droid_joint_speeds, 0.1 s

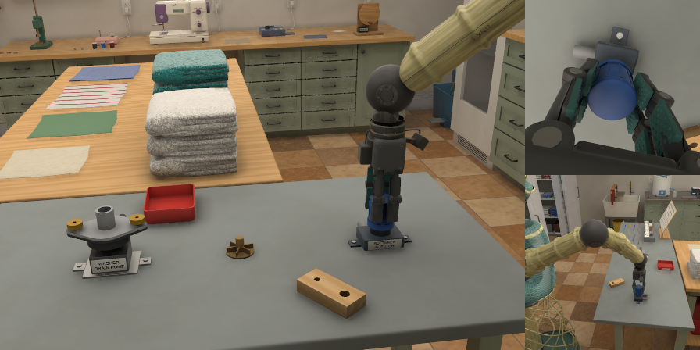R joints 125 24 33 102 121 48 160, 752 -146 79, 1 1 -100, -94 35 0, 43. Torso joints 696. Base. Camera -74 411 563, 86 -33 -39, -37 -93 -3

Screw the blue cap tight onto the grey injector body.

[-0.11, 0.15, 0.18, 0.00, -0.21, 0.14, -1.07, 0.48, 0.001, 0.000, 0.000, 0.00]
